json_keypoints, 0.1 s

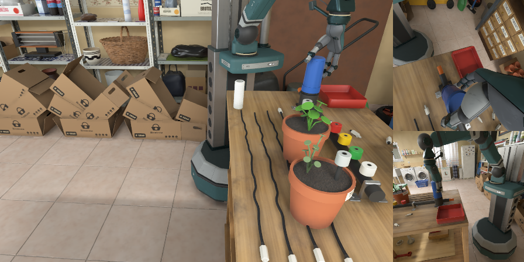R 625 -28 992, 4 -60 -80, -6 80 -60, 78, tips 15 0 125, 22 94 125, 4 93 125. Base. Camera 1338 -657 1249, -83 25 -50, 30 96 -1
{"arm": {"points": [620.3, 44.0, 1087.9, 628.4, -67.0, 1021.5, 622.4, 10.9, 962.7], "thumb": [14.9, 0.3, 124.7], "index": [21.6, 93.6, 125.4], "middle": [4.4, 92.7, 125.0]}, "base": [0.0, 0.0, 0.000]}

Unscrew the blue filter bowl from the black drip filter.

{"arm": {"points": [656.1, 36.9, 1087.9, 610.9, -64.8, 1021.4, 642.9, 7.0, 962.4], "index": [21.5, 93.4, 125.4], "middle": [4.4, 92.8, 125.0]}, "base": [0.2, 0.0, 0.000]}
